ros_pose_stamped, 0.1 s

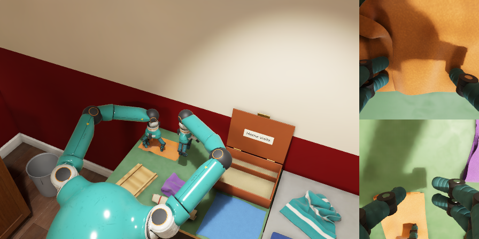R 579 -109 118, 4 0 -100, -100 4 -4, 30, tips 0 -24 146, 12 23 146, -12 23 147. L 608 99 19, 1 0 -100, 4 -100 0, 73, tips 0 46 146, 12 -44 146, -12 -45 146. Base. Camera -461 -559 1336, 68 32 -66, 43 -90 0
right_pose: {position: {x: 0.5788, y: -0.1090, z: 0.1176}, orientation: {x: -0.693, y: 0.720, z: -0.017, w: 0.014}}
right_gripper: {position: 0.0304}
right_thumb: {thumb_x: 0.0000, thumb_y: -0.0245, thumb_z: 0.1457}
right_index: {index_x: 0.0115, index_y: 0.0232, index_z: 0.1464}
right_middle: {middle_x: -0.0115, middle_y: 0.0230, middle_z: 0.1467}
left_pose: {position: {x: 0.6083, y: 0.0986, z: 0.0187}, orientation: {x: -1.000, y: -0.019, z: -0.005, w: 0.001}}
left_gripper: {position: 0.0731}
left_thumb: {thumb_x: 0.0000, thumb_y: 0.0456, thumb_z: 0.1459}
left_index: {index_x: 0.0115, index_y: -0.0438, index_z: 0.1464}
left_middle: {middle_x: -0.0115, middle_y: -0.0453, middle_z: 0.1465}
base: {forward: 0.0000, left: 0.0000, turn_left: 0.000}

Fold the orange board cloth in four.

right_pose: {position: {x: 0.5975, y: -0.0720, z: 0.1005}, orientation: {x: -0.693, y: 0.721, z: -0.003, w: 0.002}}
right_gripper: {position: 0.0302}
right_thumb: {thumb_x: 0.0000, thumb_y: -0.0242, thumb_z: 0.1456}
right_index: {index_x: 0.0115, index_y: 0.0238, index_z: 0.1463}
right_middle: {middle_x: -0.0115, middle_y: 0.0232, middle_z: 0.1467}
left_pose: {position: {x: 0.6081, y: 0.0980, z: 0.0156}, orientation: {x: -1.000, y: -0.019, z: -0.004, w: -0.004}}
left_gripper: {position: 0.0707}
left_thumb: {thumb_x: 0.0000, thumb_y: 0.0455, thumb_z: 0.1459}
left_index: {index_x: 0.0115, index_y: -0.0424, index_z: 0.1465}
left_middle: {middle_x: -0.0115, middle_y: -0.0413, middle_z: 0.1475}
base: {forward: -0.0001, left: -0.0001, turn_left: 0.000}
